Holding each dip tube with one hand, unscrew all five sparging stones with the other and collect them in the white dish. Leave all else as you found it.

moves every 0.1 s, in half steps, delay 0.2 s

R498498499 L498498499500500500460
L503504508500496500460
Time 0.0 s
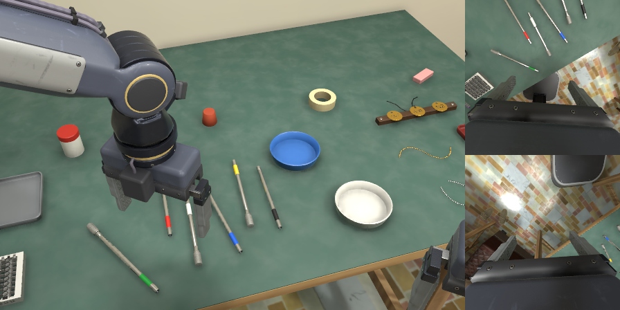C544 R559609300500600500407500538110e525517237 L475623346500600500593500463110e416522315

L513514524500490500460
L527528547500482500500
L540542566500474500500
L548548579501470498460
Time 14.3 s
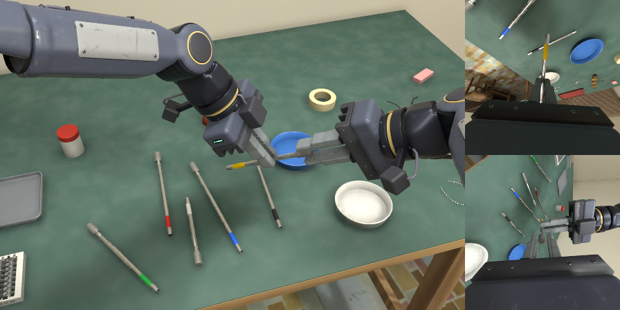C544 R525621375422553532455416529019e551564284 L514630380554584497528485595006e429545335

R498498499400568541500
R496498498400566541500
R496498498401566539500
R496500498401566539500
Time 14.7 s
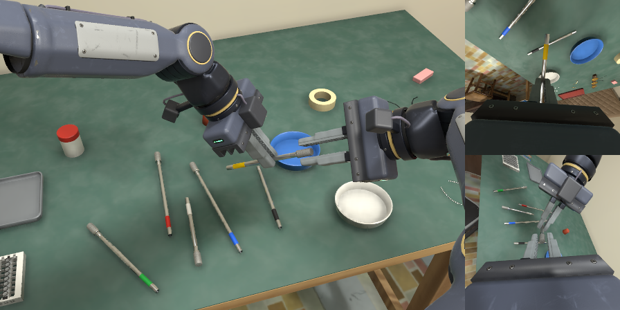C544 R525621375421553532506455589019e548561287 L514630380554584497528485595006e429545335

R496500498401566539500
R496500498401566539500
R498498499400568541500
R498498499401566539500
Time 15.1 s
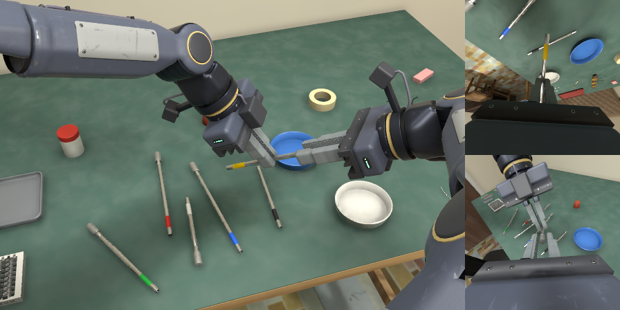C544 R524621375421553532552529581019e544558289 L514630380554584497528485595006e429545335

R498498499401568539500
R496498498401566539500
R497498497400568541500
R496500498408562538481
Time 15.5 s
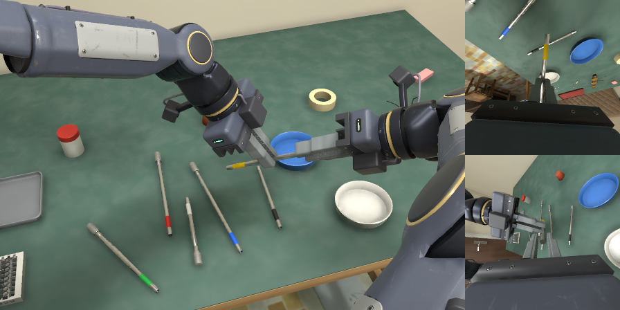C544 R524621375421553532558580511019e540556292 L514630380554584497528485595006e429545335

R498500499439540523500
R496498498474516508500
hold
hold
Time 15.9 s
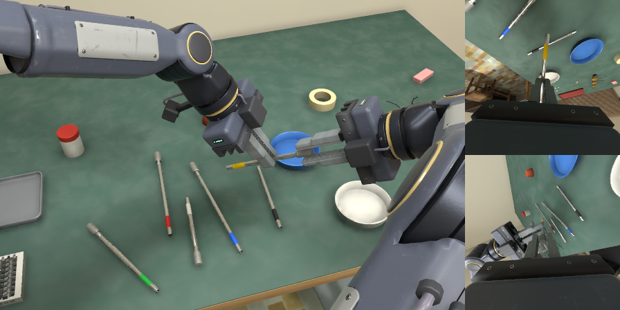C544 R524621375421553532539582459011e538556293 L513630380554584497528485595006e429545335

hold
R498498499
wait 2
R499498497540474485500
R499498497579446470500
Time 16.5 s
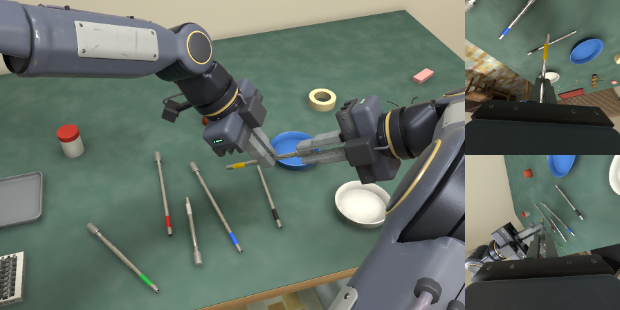C544 R524621375422553532539582459011e538555293 L513630380554584497528485595006e429545335

R499498497599434461500
R498498499599434461500
R498496499601434460500
R498496499601432460500
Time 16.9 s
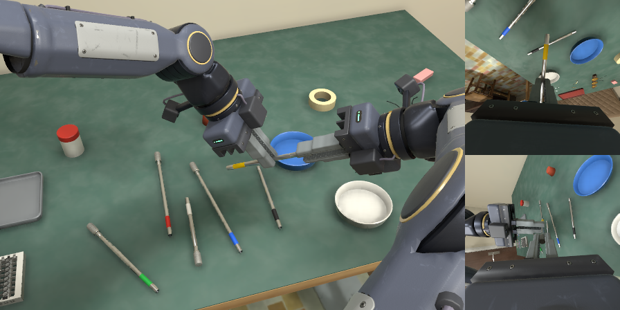C544 R524621375422553532562573531011e541557291 L514630380554584497528485595006e429545335

R499496497601432460500e525518487
R499498497599434461500
R499498497601434462500
R499498497601432462500
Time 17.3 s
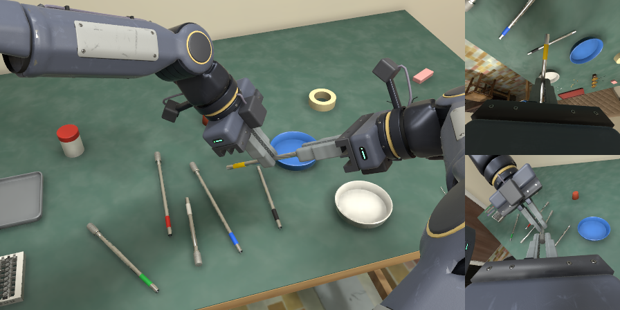C544 R524621375422554532543510590011e545559288 L514630380554584497528485595006e429545335

R498496499600432459500
R499496497601432460500
R499496497601432462500
R499498497599434461500
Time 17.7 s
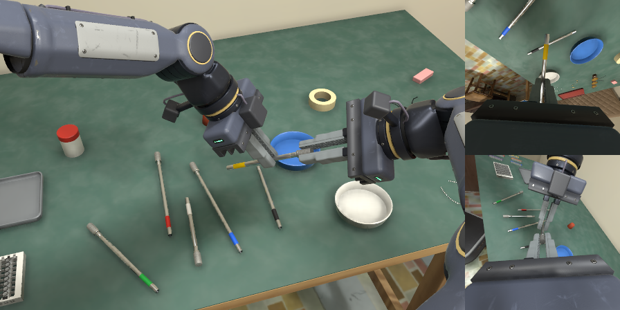C544 R524621375422553532491440580011e549562286 L514630380554584497528485595006e429545335

R500496500599434461500
R498496499599434461500
R499496497601434462500
R499496497601434462500
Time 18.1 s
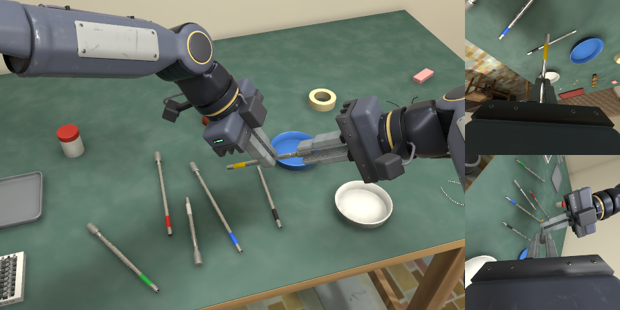C544 R525621375421553531447416509011e552565284 L514630380554584497528485595006e429545335

R501496498599434461500
R500496500599434461500
R499496497601434462500
R499496497601434462500
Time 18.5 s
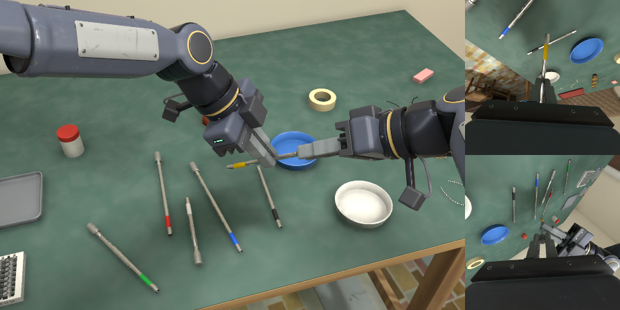C544 R525621375421553531442455432011e555569282 L514630380554584497528485595006e429545335

R499496497599434461500
R499496497601432460500
R501496498601432460500
R501496498601432462500
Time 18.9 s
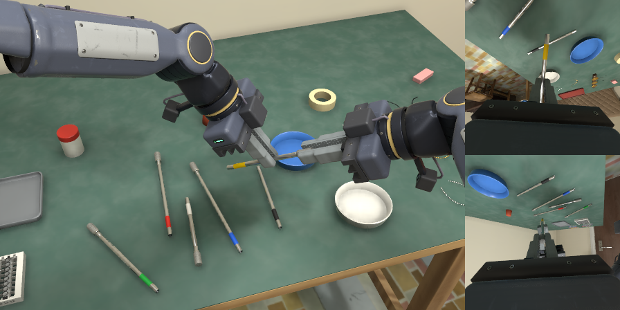C544 R525621375422553532481528406011e558574280 L514630380554584497528485595006e429545335

R501496498599434461500
R499496497593438463500
R499496497561462477500
R499496497526484490500
